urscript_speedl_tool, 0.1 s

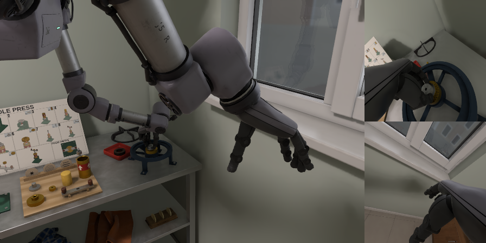R 146 262 446, 0 100 0, 98 0 21, 96, tips 15 -12 123, 26 105 124, 5 106 125, -16 106 122, -40 102 103. L -153 586 1169, 0 100 0, 67 0 -74, 26, tips 16 -27 124, 22 -66 125, 5 -69 125, -11 -40 62, -27 -38 56. Base. Camera 674, 0 37 93, 100 1 0

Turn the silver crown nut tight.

speedl(in_tool([0.000, 0.000, 0.000, 0.00, 0.00, 0.00]), a=5) # right
rq_move(0) # right
set_thumb([0.000, 0.000, 0.000]) # right
set_index([0.000, 0.000, 0.000]) # right
set_middle([0.000, 0.000, 0.000]) # right
set_ring([0.000, 0.000, 0.000]) # right
set_little([0.000, 0.000, 0.000]) # right
speedl(in_tool([0.001, 0.006, 0.001, -0.04, -0.01, 2.19]), a=5) # left
rq_move(226) # left
set_thumb([0.000, -0.011, 0.000]) # left
set_index([0.000, 0.016, -0.001]) # left
set_middle([0.000, 0.014, 0.000]) # left
set_ring([0.000, 0.000, -0.014]) # left
set_little([0.000, 0.000, 0.000]) # left
set_base([0.000, 0.000, 0.00])
